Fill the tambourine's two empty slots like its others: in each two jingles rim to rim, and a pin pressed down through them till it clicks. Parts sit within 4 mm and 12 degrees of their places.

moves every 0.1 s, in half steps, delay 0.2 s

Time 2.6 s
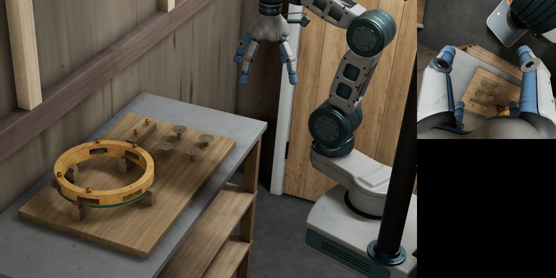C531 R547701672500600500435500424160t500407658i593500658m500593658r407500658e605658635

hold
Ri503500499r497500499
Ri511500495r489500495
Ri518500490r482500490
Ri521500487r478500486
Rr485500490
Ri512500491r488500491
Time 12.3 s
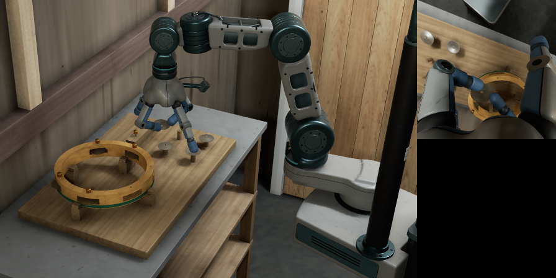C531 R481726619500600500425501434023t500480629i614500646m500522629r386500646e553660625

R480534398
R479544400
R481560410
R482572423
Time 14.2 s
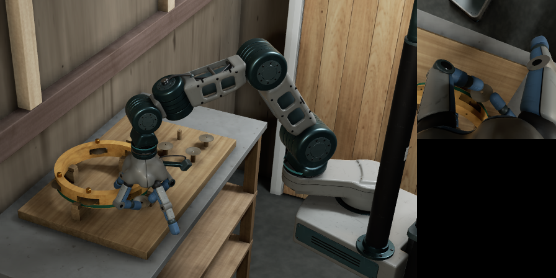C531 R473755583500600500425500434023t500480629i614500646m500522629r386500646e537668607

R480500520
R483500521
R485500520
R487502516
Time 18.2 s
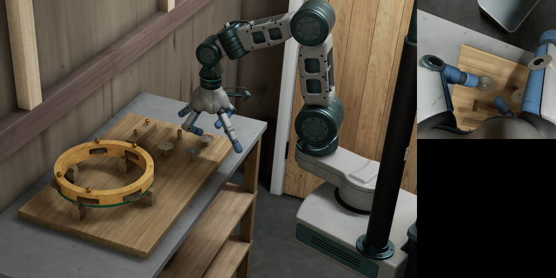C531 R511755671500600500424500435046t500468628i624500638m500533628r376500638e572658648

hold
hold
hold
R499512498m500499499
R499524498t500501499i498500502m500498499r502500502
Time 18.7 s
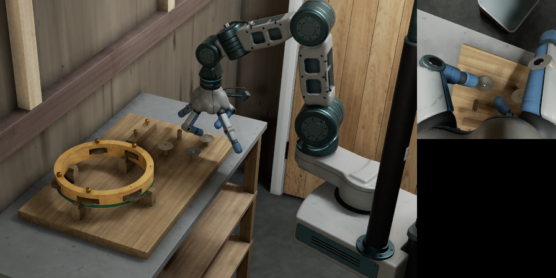C531 R511755671500600500424500435046t500468628i624500638m500533628r376500638e571658648

R499528498t500501500i500500499m500499500r501500500
R499524498t500501499i498500501m500498499r502500502
R500518500t500501499i497500502r503500502
R500512500i501500499m500499500r499500499
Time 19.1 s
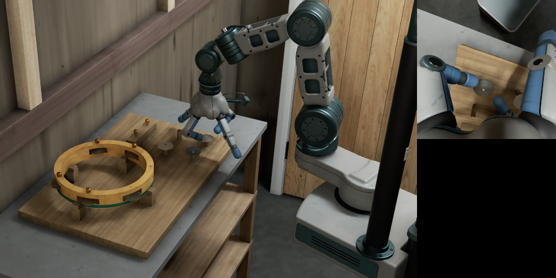C531 R511760671500600500424500435044t500469628i623500639m500531627r377500639e569659649

R500506500t500501499i498500502m500499500r501500501
Ri497500503r504500503
Rt500502499i494500505
Rt500501499i503500497r497500498
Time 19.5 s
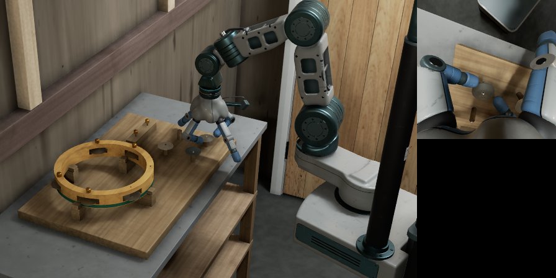C531 R511762671500600500424500435042t500469628i621500641m500530627r379500641e568659649

Rt500501499i501500499m500499500r499500499
Rt500510500i505500495m500490501r495500496
Rt500512500m500489501
Rt500512500m500489501
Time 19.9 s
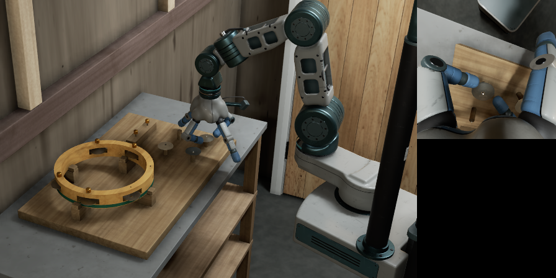C531 R511762671500600500424500435037t500472628i621500640m500528627r379500641e568659649

Rt500502499m500499499
Rt500502498i499500501m500497498r502500502
Rt500502498i498500502m500496497r504500503
Ri497500503r504500504
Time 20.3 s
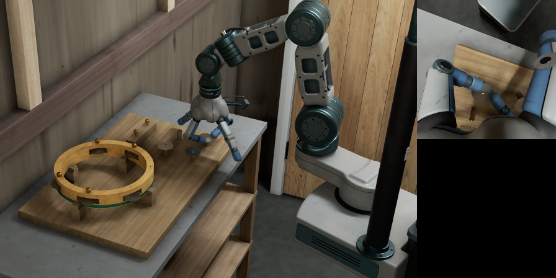C531 R511762671500600500424500435025t500479628i623500638m500523628r376500639e568659649

Rr504500503
Ri497500503r505500504
Ri496500503
R500488500i495500504r504500503
R498470496i495500504
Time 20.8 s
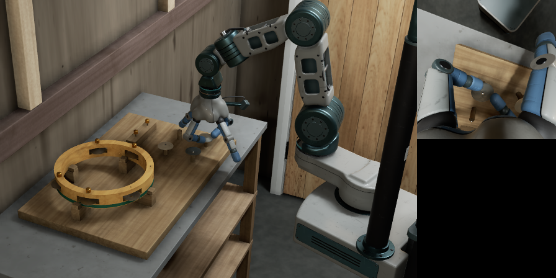C531 R511761671500600500424500435024t500479628i619500642m500522628r383500644e568659649

R490450478
R480440454
R469444428
R462454412
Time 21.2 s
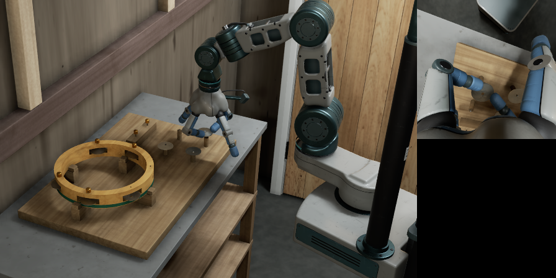C531 R509752666500600500424500435024t500479628i615500646m500523629r385500646e572658645

R460464402
R458472398
R457480396
R455484395
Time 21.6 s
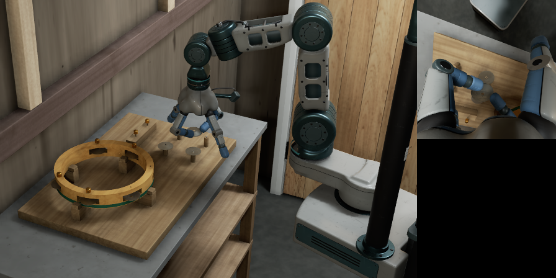C531 R501744646500600500424501435024t500479628i614500646m500522629r385500646e569657638

R455490395
R455492395
R455498395
R455502395
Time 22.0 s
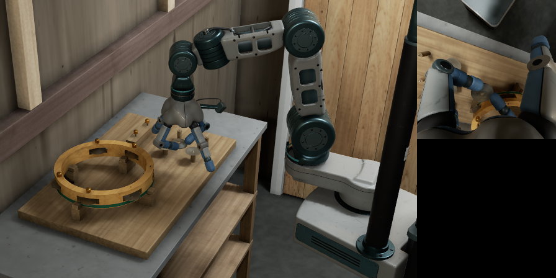C531 R491741624501600500424501435024t500479628i614500646m500522629r385500646e560658629

R456506397
R456510397
R454520400
R454530404
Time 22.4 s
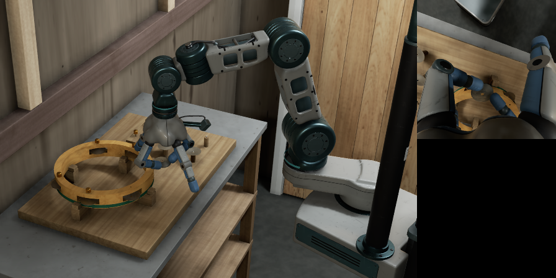C531 R481742602501600500424501435024t500479628i614500646m500522629r385500646e549661618

R462538423
R470542445
R481538471
R489530490
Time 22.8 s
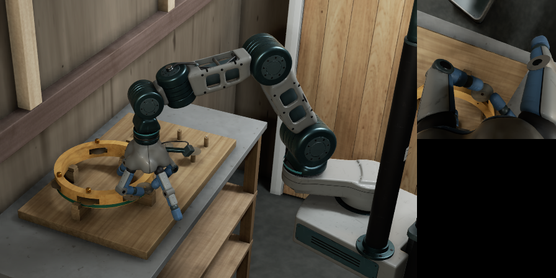C531 R473750585501600500424501435024t500479628i614500646m500522629r385500646e539667607

R497516499
hold
hold
hold
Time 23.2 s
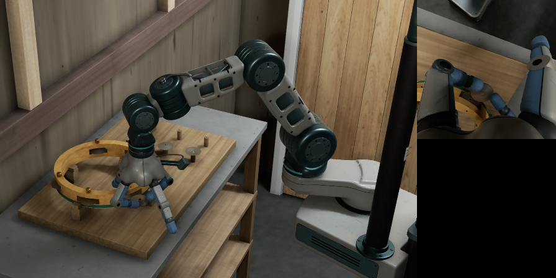C531 R472754583501600500424500435024t500479628i614500646m500522629r385500646e537668606

hold
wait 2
R490500511
R481500521
R477502527
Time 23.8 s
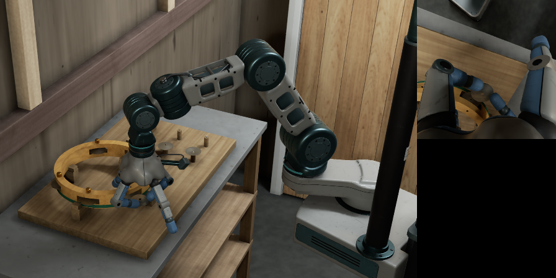C531 R471754584500600500424500435024t500479628i614500646m500522629r385500646e536669607

R478502525
R485502520
R489502516
hold
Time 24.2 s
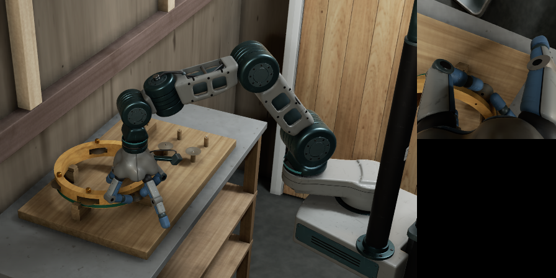C531 R467754589501600500424500435024t500479628i614500646m500522629r385500646e533670609

hold
R500500500t500500499i502500499m500498498r498500499
Rt500496499i506500495m500503498r494500495
Rt500493499i509500493m500505499r491500493
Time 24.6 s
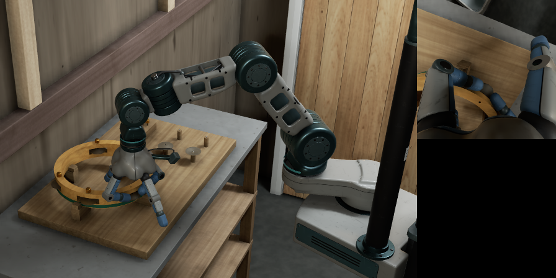C531 R466755590500600500424500435024t500479628i615500646m500522629r385500646e533671609

Rt500493500m500506500
Rt500496500i505500496m500504500
Rr498500498
hold
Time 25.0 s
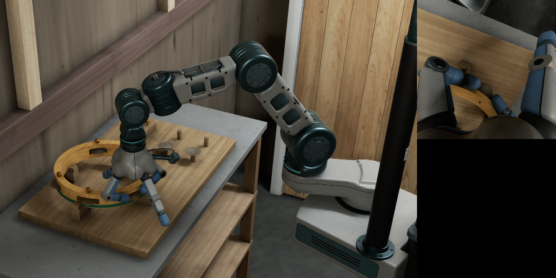C531 R466755590500600500424500435037t500472628i624500639m500528628r377500639e533671609

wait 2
R506500493
R512500486t500505500m500495500
R513504484
R509510490t500505500m500495500
R503512497t500501499i499500500m500498499
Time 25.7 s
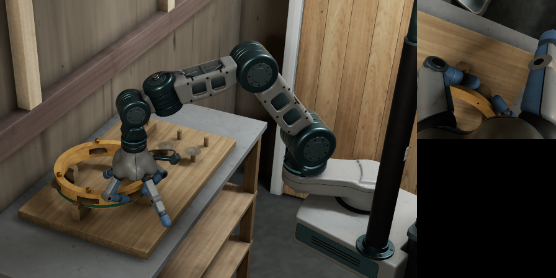C531 R468755588500600500424500435033t500474628i624500638m500526627r376500638e534670608

R501510502t500501500i500500499m500499500
R498508505
R494504507i501500499
R494500507i499500501
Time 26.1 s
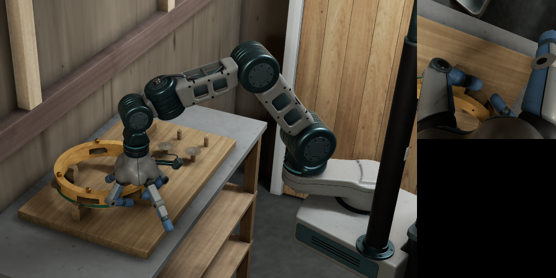C531 R468757587500600500424500435027t500477627i623500638m500523627r376500638e534670608

R496500506
R498500505i500500501
hold
hold
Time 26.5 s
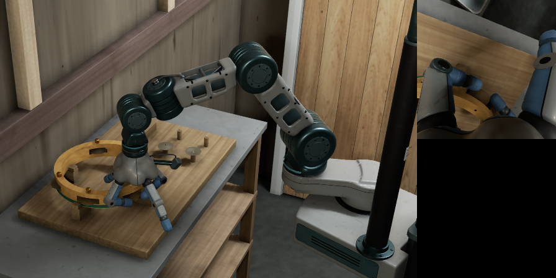C531 R467758589500600500424500435026t500477627i623500638m500523627r376500638e533671608

hold
hold
R505490491
R512480486
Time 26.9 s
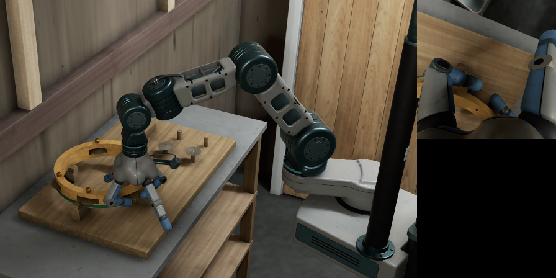C531 R467758589500600500424500435026t500477627i624500638m500523627r376500638e533671608

R512462493t500502499i499500501m500498499r501500501
R506450513t500501500i500500499m500499500r500500499
R499450548500502500500t500501499i499500500m500498499r501500500
R493458579t500500501i501500499m500500501r499500499
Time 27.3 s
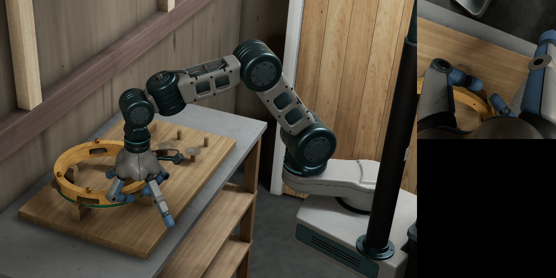C531 R469750588500600500424500435024t500479627i623500639m500522627r377500639e536669609

R490470598500502500500t500501499i499500501m500498499r501500501
R488480603500504500500t500502499i497500503m500497498r503500503
R489488605t500500501i501500500m500500501r499500500
R489494605500504500500t500500501m500500501
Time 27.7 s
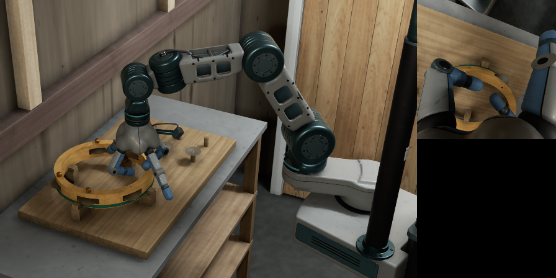C531 R467743607500600500423500436022t500480626i622500639m500520626r377500639e538667618

R486498604
R486500604500504500500
R489504605
R489506605502504499500
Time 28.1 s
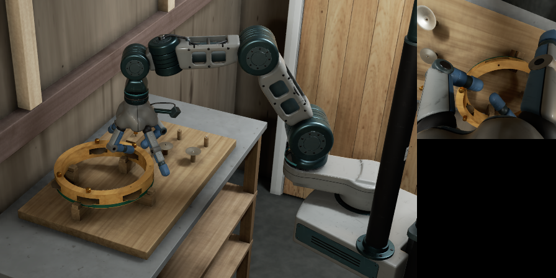C531 R464743629500600500421500438022t500479627i624500638m500520627r376500638e536669629

R489508605
R488512603500504500500
R488516603
R488520599500504500500
